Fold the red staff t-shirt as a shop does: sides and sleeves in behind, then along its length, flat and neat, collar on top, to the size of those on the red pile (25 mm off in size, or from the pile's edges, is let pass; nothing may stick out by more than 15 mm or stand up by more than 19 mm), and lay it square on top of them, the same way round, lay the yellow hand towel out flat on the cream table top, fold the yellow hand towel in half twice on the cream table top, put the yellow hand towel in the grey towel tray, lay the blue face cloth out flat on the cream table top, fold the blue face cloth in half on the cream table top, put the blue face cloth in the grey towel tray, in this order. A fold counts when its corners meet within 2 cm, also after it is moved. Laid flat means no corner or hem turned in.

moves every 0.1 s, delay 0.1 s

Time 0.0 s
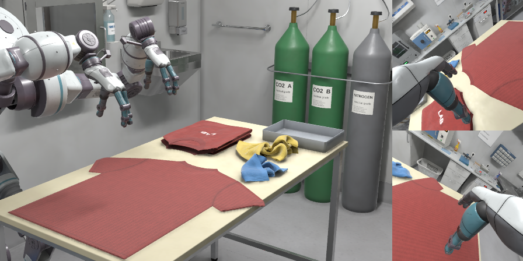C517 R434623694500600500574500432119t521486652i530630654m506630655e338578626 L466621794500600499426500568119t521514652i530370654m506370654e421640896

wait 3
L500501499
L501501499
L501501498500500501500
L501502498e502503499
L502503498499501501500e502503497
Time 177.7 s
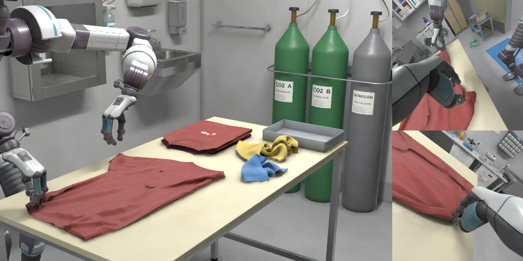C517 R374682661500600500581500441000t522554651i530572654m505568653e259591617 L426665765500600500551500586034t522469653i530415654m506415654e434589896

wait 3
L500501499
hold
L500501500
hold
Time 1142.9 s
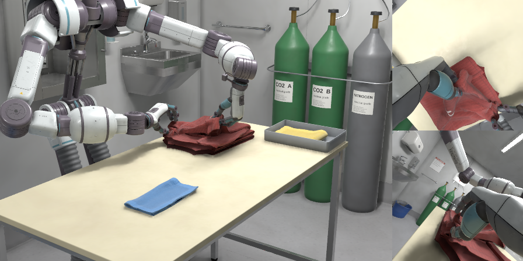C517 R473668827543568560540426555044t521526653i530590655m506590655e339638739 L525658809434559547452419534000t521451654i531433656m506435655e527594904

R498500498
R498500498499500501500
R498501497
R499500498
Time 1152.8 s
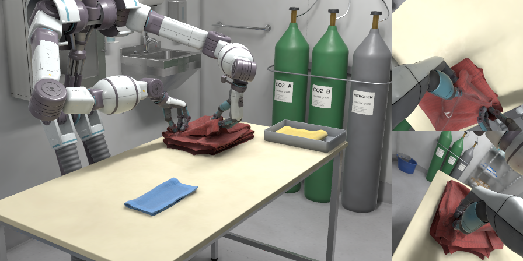C517 R482672826513599511576483562006t521545653i530571655m506571655e373617725 L525659806434558547452419534000t521451654i531433656m506435655e526595902

R496500497 L499501498
R495501497 L499502497
R495501496i501500500 L499501497
R495500496 L499501498
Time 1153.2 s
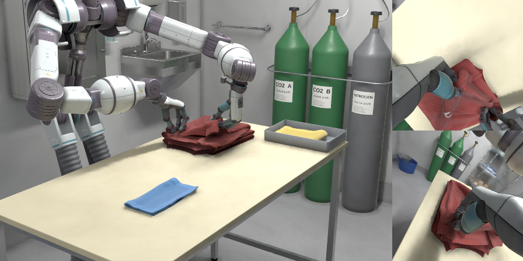C517 R480672825513599511576483562006t521545653i529571654m506571655e370616724 L524660805434558547452419534000t521451654i531433656m506435655e526596901

R495500497 L499501498
R496501497
R496501497 L499501499
R496500497i500499501 L499501498
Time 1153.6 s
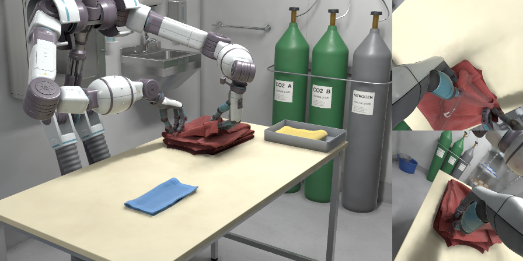C517 R478672824513598511576483562006t521544653i530571654m506571655e368616723 L524660805434558547452419534000t521451654i531433656m506435655e526596900

R497500497 L499501498
R497500498 L499501499
R497500498 L499501499
Ri500499499
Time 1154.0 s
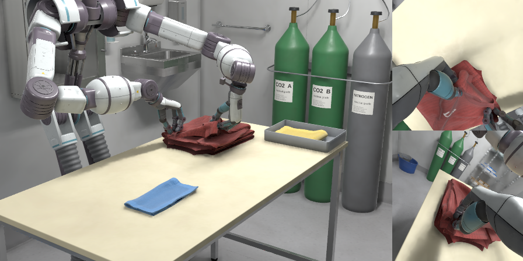C517 R477672822513599511576483562006t521544653i530571655m506571655e367615723 L523660804434559547452419534000t521451654i531433656m506435655e526596900

R498500499 L500500499
hold
hold
hold
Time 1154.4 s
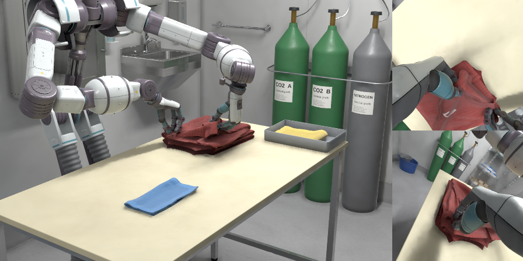C517 R476672822513599511576483562006t521544653i530571655m506571655e366615722 L523661804434559547452419534000t521451654i531433656m506435655e525596899

hold
Ri500501500
hold
L500501500
Ri499500500
L500502499
L500503498
L500504498
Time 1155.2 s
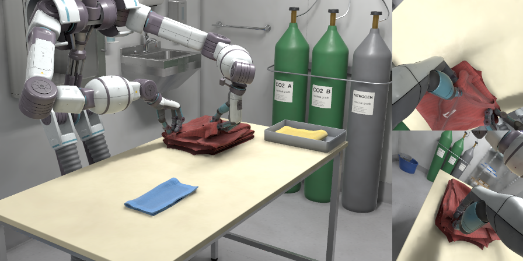C517 R476672822513599511576483562006t521544653i529571655m506571655e366615722 L523661803434559547452419534000t521451654i531433656m506435655e525596899

Ri501500500 L501504498499500499500
L501505498
L501505498
L500505498
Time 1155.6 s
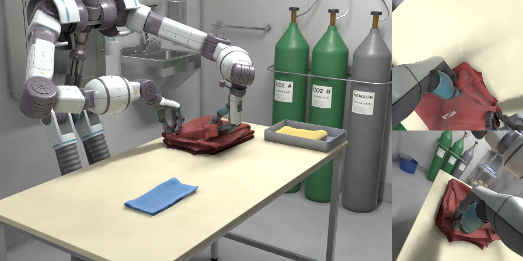C517 R476672822513599511576483562006t521544653i530571655m506571655e366615722 L523663802434559547452420535000t521451654i531433656m506435655e525597899

L501505497
L501505497500500499500
L501505498499500499500
L501505498
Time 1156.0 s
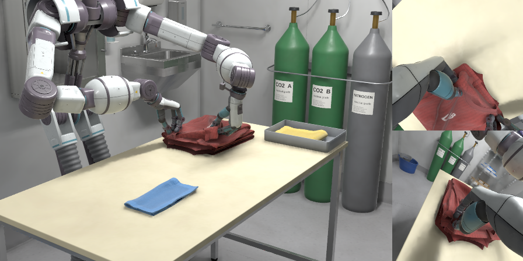C517 R476672822513599511576483562006t521544653i530571655m506571655e366615722 L524666801435560547451420535000t521451654i531433656m506435655e525598897

L501505498
Ri499499500 L500505498500500499500
L500505498
L500505498
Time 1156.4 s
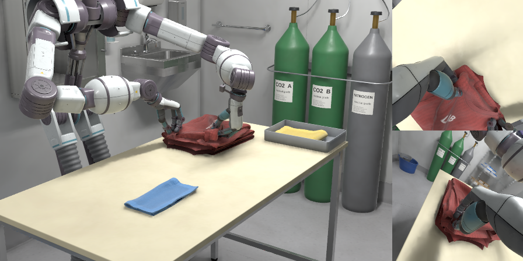C517 R476672822513599511576483562006t521544653i530571655m506571655e366615722 L524668801435561546450421535000t521451654i531433656m506435655e524599897

L501505498499500499500
Ri501500500 L501504498
L501503498
L500502499
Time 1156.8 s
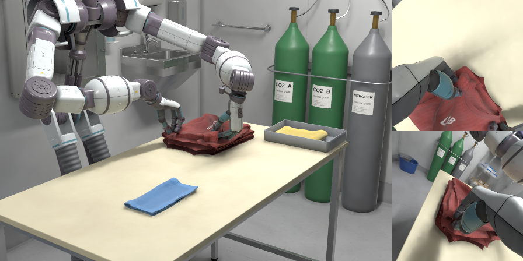C517 R476672822513599511576483562006t521544653i530571655m506571655e366615722 L524670800436562546450421536000t521451654i531433656m506435655e524600896

L500502499
hold
hold
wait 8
Ri499501500
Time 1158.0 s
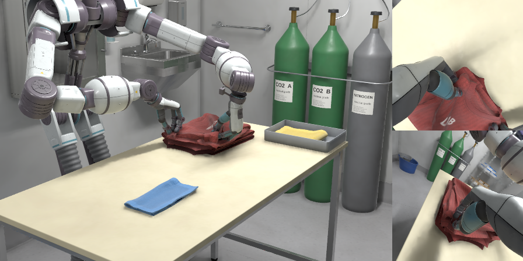C517 R476672822513599511576483562006t521544653i530571655m506571655e366615722 L525670799436562546450421536000t521451654i531433656m506435655e523600896

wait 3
Ri501499500 Lt502480493i498515494
L499499501t501490496i499506497m500500498
Lt501504498i499494498m500490499
L499498501t501513499i500488499m500488499
L499498501t501514500i500487499m500487500
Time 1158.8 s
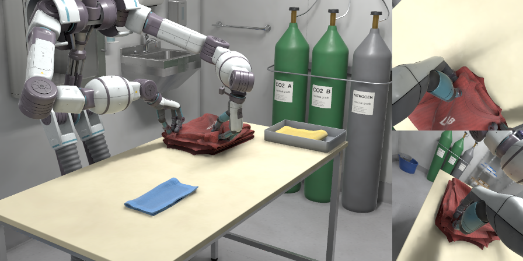C517 R476672822513599511576483562006t521544653i530571655m506571655e366615722 L524670800436562546450421536003t521453653i530430655m506429654e524600896

L499498501i500491500m500493501
L499498500t500503500i500497500
L499498500
Ri499500500 Li500501500
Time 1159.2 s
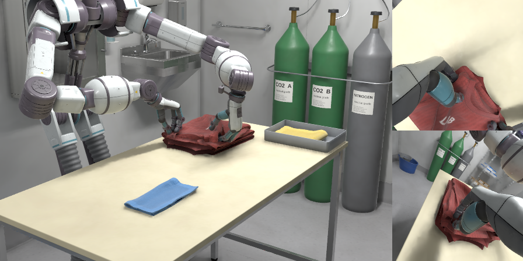C517 R476672822513599511576483562006t521544653i530571655m506571655e366615722 L524669800436562546450421536025t522465653i530419654m506419655e524600897

L500499501
L502499499
L504500497
Ri501500500 L506500496
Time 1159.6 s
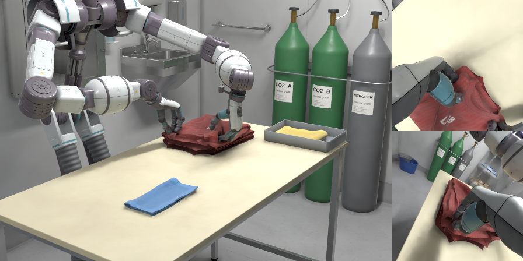C517 R476672822513599511576483562006t521544653i529571655m506571655e366615722 L524668800436562546450421536024t522465653i530420654m506419655e524600897

L507500495
L508499494e501495491
L508500493
L509499493
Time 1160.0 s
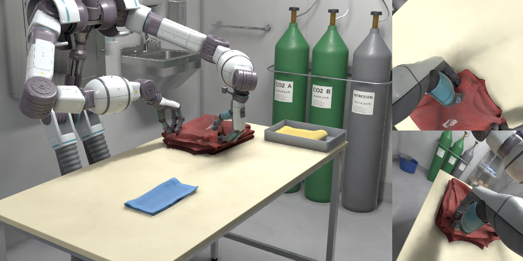C517 R476672822513599511576483562006t521544653i530571655m506571655e366615722 L527668797436562546450421536024t522465653i530420654m506419655e524599894

L509500494
L508499494
Ri499500500 L507500494
L506500495
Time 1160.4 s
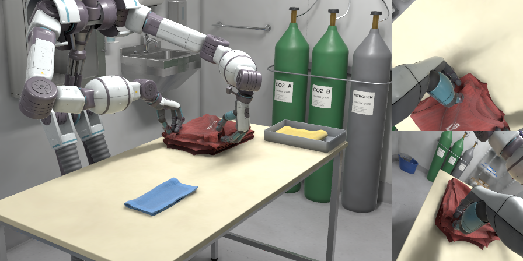C517 R476672822513599511576483562006t521544653i530571655m506571655e366615722 L531668795436562546450421536024t522465653i530420654m506419655e523598890

L506500497
L503499498
Ri501500500
hold
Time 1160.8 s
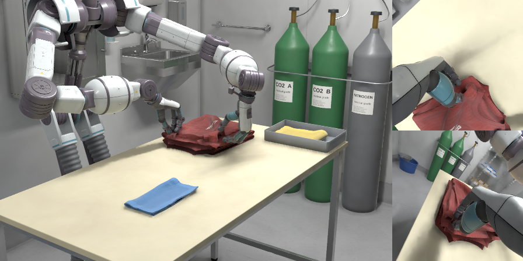C517 R476672822513599511576483562006t521544653i529571655m506571655e366615722 L533668793436562546450421536024t522465653i530420654m506419655e523598887

hold
L502498500
L503496501499500499500
L505493501498500497500
L507490502497500496500
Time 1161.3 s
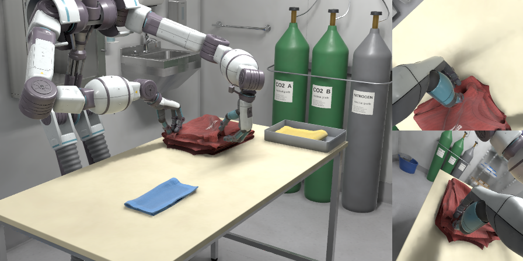C517 R476672822513599511576483562006t521544653i530571655m506571655e366615722 L534667793437563545449422537024t522465653i530420654m506419655e523597888

Ri499500500 L508487503497500495500
L509486505497500495500
L509485505496501495500
L509486506496501495500
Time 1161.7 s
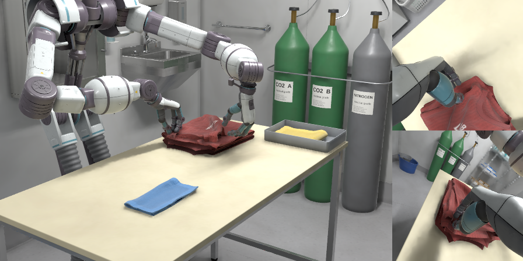C517 R476672822513599511576483562006t521544653i529572655m506571655e366615722 L538661795443571542443429541024t522465653i530420654m506419655e526594894

Ri501500500 L508487506496500495500e505490517
L508488507495500494500
L506488509495500494500
R500501500 L504491512495501495500
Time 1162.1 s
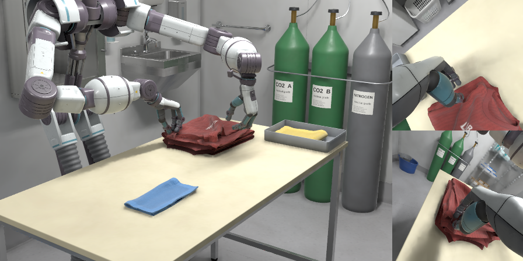C517 R476672822513599511576483562006t521544653i530571655m506571655e366614722 L541656797449577537437437546024t522465653i530420654m506419655e527590900

L504491514495502494500
L503490516494502494500
L503490518493502493500
Ri499499500 L503491520493502492500
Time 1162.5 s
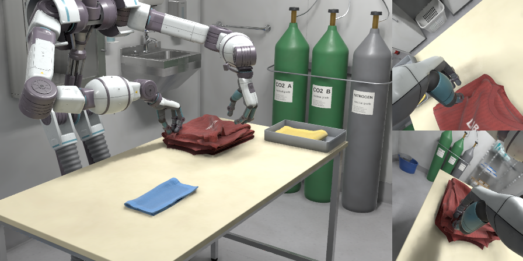C517 R476672822513599511576483562006t521544653i530571655m506571655e366615722 L543652804457585532433447552024t522465653i530420654m506419655e529589912

L503491521493503492500
L502491522493504493500
Ri500500499 L501492522493504493500
L501492522493503492500e496493536
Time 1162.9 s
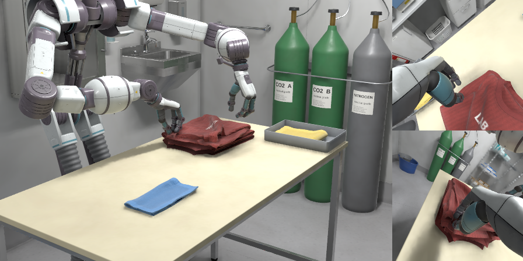C517 R476672822513599511576483562006t521544653i529571655m506571655e366615722 L545649812470592524430461560024t522465653i530420654m506419655e528587928

L501492521494503492500e495492535
L501493520494503493500
L501494518494503494500
L501495517495503495500
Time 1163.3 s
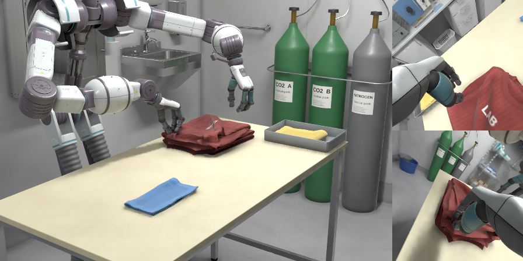C517 R476672822513599511576483562006t521544653i529571654m506571655e366615722 L546646821482597516430476567024t522465653i530420654m506419655e526585943

Ri500500501 L500496514496503496500
L500497512497502496500
L501498508498501497500
L500499505498501499500
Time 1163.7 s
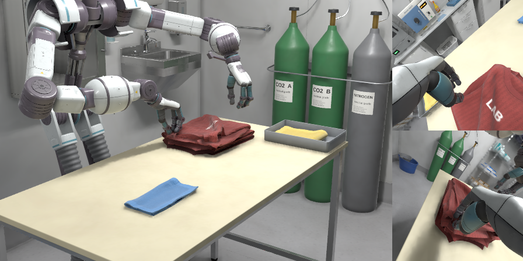C517 R476672822513599511576483562006t521544653i529571655m506571655e366615722 L546644827489599511431485571024t522465653i530420654m506419655e522583954

Ri501500500
L500500501500500500500
hold
Ri500500499
L500501500t500499500i500501500m500502500
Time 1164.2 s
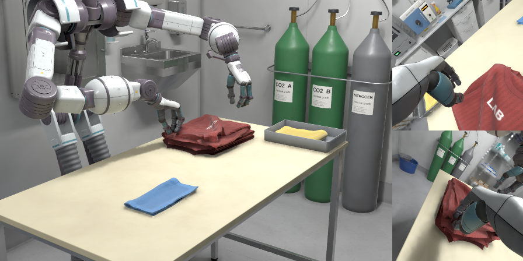C517 R476672822513599511576483562006t521544653i530571655m506571655e366615722 L546644828490599510431486571024t522465653i530420654m506419655e522583956

L500502501t500495500i500504500m500505500
L499505503499501499500i500504500
L498509506499502499500t499500500i499500500m500501500
L497512508498503499500t500496499i500503499m500502499
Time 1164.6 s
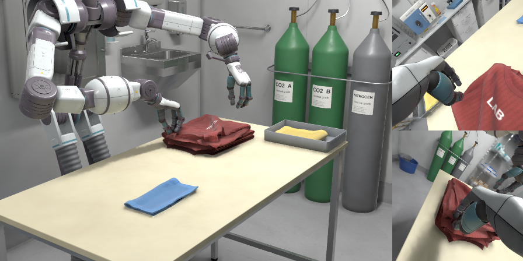C517 R476672822513599511576483562006t521544653i530571654m506571655e366615722 L546645828491599509432487572016t522460653i530423654m506424655e521583957

Ri500500501 L496514510497504498500t500499500i500501500m500501500
L496517512497504497500t500498500m500501500
L496519512497505498500t501493498i500504499m500503499
Ri499500500 L496519513497505498500t500500501i500500501m499500500
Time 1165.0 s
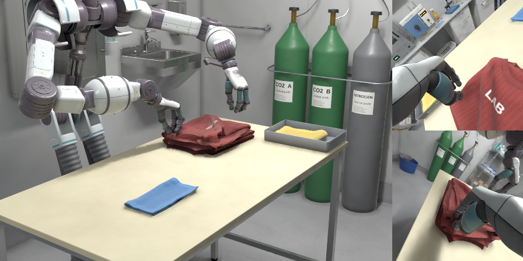C517 R476672822513599511576483562006t521544653i530571655m506571655e366615722 L545652833495600506436492576014t522459653i530424654m506425654e518585963

L495518512497504498500t500502501i500500501m500499501e492498516
L496518512497504498500m500499501
L497516510497504498500
Ri501500500 L497514510498503498500
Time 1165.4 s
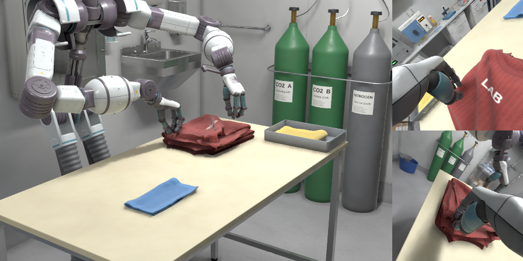C517 R476672822513599511576483562006t521544653i529571655m506571655e366614722 L543660838498600502441497581014t522459653i530425655m506425655e515584970

L498510507498502499500
L499506504499502499500
hold
hold
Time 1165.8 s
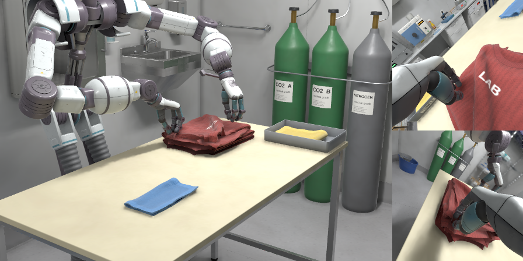C517 R476672822513599511576483562006t521544653i530571655m506571655e366614722 L542664840500600500444500583014t522459653i530425655m506425655e512585973

hold
L500501500
Ri500500499 L499502500
L499502500499500501500
L500502500
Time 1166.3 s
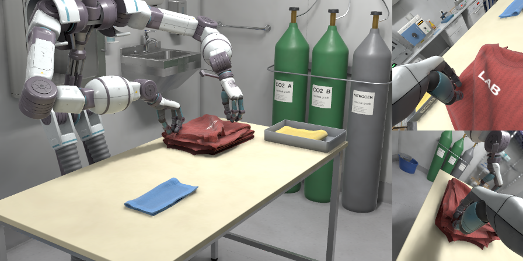C517 R476672822513599511576483562006t521544653i530571654m506571655e366614722 L542664840500600500444500583014t522459653i530425655m506425655e512585974

Ri499500500 L500502500
L500503500
L500503500
L500503500
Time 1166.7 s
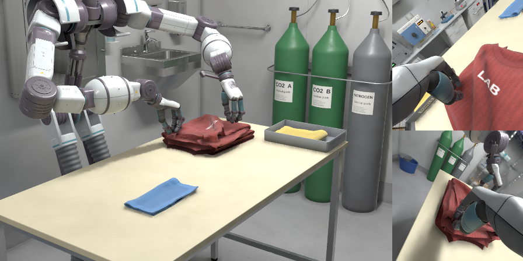C517 R476672822513599511576483562006t521544653i529571654m506571655e366614722 L542665840499600499444500583014t522459653i530425655m506425655e512586974

L500503500
Ri501500501 L500504500
L500504500
L500504500
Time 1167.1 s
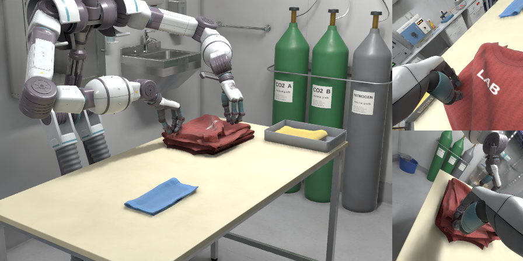C517 R476672822513599511576483562006t521544653i530572655m506571655e366614722 L542667840499600499444500583014t522459653i530425655m506425655e512586973

L500504500
L500505500
Ri500500499 L500504500
L500504500
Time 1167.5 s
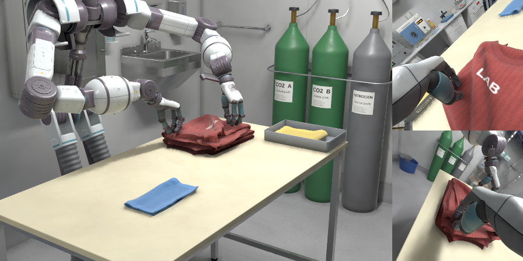C517 R476672822513599511576483562006t521544653i530571655m506571655e366614722 L542669840499600500444500583014t522459653i530425655m506425655e512587973

L500504500
Ri499500500 L500505500
L500504500
L499504500
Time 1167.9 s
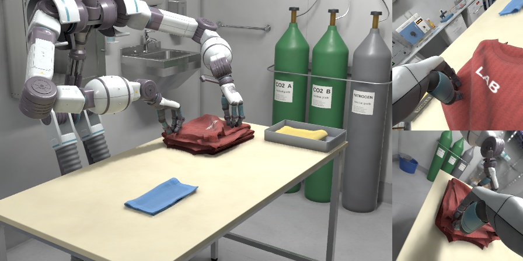C517 R476672822513599511576483562006t521544653i530571654m506571655e366614722 L542670840499600499444500583014t522459653i530425655m506425655e512588973

L500504500
Ri501500500 L500505500
L500504500
L500504500
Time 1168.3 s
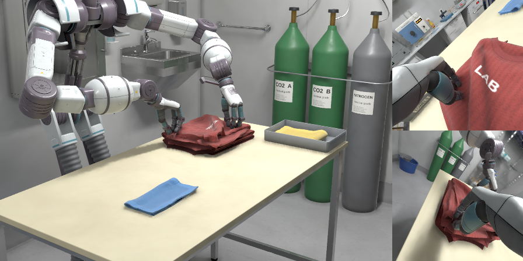C517 R476672822513599511576483562006t521544653i530571654m506571655e366614722 L542672840499600499444500583014t522459653i530425655m506425655e512588973

L500504500
L500504500
L500499500
hold
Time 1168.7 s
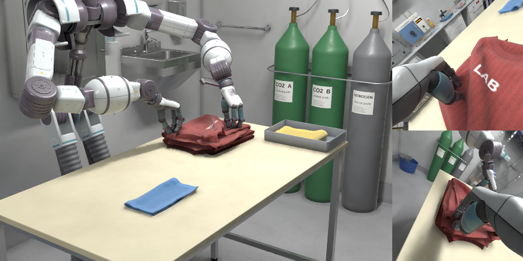C517 R476672822513599511576483562006t521544653i530571654m506571655e366614722 L542673840500600499444500583014t522459653i530425655m506425655e512589972

Ri499500501 L500499500i500499499m500500499
hold
hold
Ri500499500 Lm500499500
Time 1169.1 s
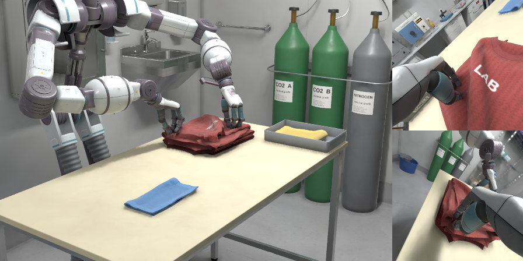C517 R476672822513599511576483562006t521544653i529571655m506571655e366615722 L542673840500600499444500583014t522459653i530424654m506425654e512589973

Li500500501
L501501500
hold
Ri501500499 L502501500
L503501501m500500501
L503501501t499500500
L503501501
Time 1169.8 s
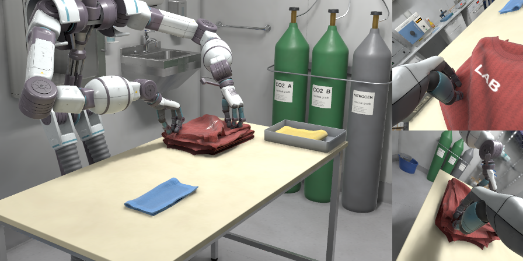C517 R476672822513599511576483562006t521544653i530571654m506571655e366614722 L543673840500600499444500583014t522459653i530425655m506425654e512589973

L504500501i500500499
Ri500501500 L505500501
L505501501
L505501501
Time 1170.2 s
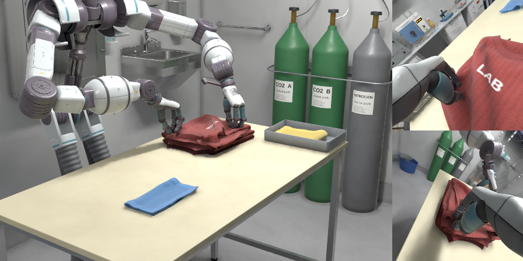C517 R476672822513599511576483562006t521544653i530571654m506571655e366614722 L545673841500600499444500583014t521460653i530425654m506425655e512589973

Ri499500500 L505500501
L506500501i500500501
L506501501t500499499
L505501501
